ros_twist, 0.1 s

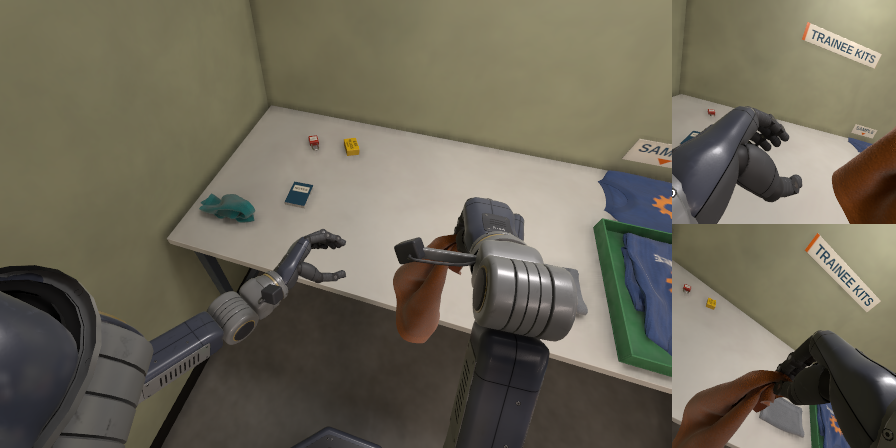R 454 -73 442, 33 1 -94, 94 2 33, 0, tips 12 38 126, 22 52 126, 4 53 126, -12 47 122, -28 49 109. L 452 131 289, 46 -78 -43, -88 -33 -34, 49, tips 15 -15 124, 21 -79 126, 4 -79 125, -13 -79 122, -27 -82 109. Base. Head 18 52. Camera 104 25 874, 58 19 -79, 31 -95 0

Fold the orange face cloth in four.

right_twist: {linear: {x: 0.008, y: -0.001, z: 0.003}, angular: {x: -0.05, y: 0.01, z: -0.03}}
right_gripper: {position: 0.000}
right_thumb: {thumb_x: 0.000, thumb_y: 0.000, thumb_z: 0.000}
right_index: {index_x: 0.000, index_y: 0.000, index_z: 0.000}
right_middle: {middle_x: 0.000, middle_y: 0.000, middle_z: 0.000}
right_ring: {ring_x: 0.000, ring_y: 0.000, ring_z: 0.000}
right_little: {little_x: 0.000, little_y: 0.000, little_z: 0.000}
left_twist: {linear: {x: -0.072, y: -0.033, z: -0.044}, angular: {x: -0.54, y: 0.03, z: -0.15}}
left_gripper: {position: 0.049}
left_thumb: {thumb_x: 0.000, thumb_y: 0.000, thumb_z: 0.000}
left_index: {index_x: 0.000, index_y: 0.000, index_z: 0.000}
left_middle: {middle_x: 0.000, middle_y: 0.000, middle_z: 0.000}
left_ring: {ring_x: 0.000, ring_y: 0.000, ring_z: 0.000}
left_little: {little_x: 0.000, little_y: 0.000, little_z: 0.000}
cmd_vel: {linear: {x: 0.000, y: 0.000}, angular: {z: 0.00}}
head: {pan: 0.00, tilt: 0.00}
